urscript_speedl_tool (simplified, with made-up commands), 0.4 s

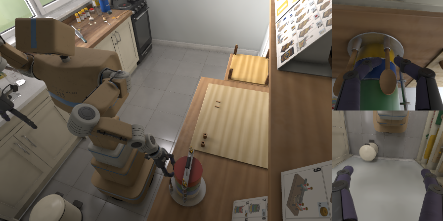R -647 564 484, 0 100 0, 95 0 -31, 126, tips 0 -74 146, 0 74 147. L -27 875 401, 44 89 -11, 24 0 97, 22, tips 0 20 146, 0 -19 146. Base. Camera 957, -5 74 67, 100 7 0

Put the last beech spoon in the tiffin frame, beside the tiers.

right: speedl(in_tool([0.000, -0.001, 0.000, 0.00, 0.00, 0.00]), a=5)
right: rq_move(0)
right: set_thumb([0.000, 0.000, 0.000])
right: set_index([0.000, 0.000, 0.000])
left: speedl(in_tool([0.036, 0.001, -0.085, 0.00, 0.00, -0.01]), a=5)
left: rq_move(208)
left: set_thumb([0.000, 0.006, 0.000])
left: set_index([0.000, -0.007, 0.000])
set_base([0.000, 0.000, 0.000])
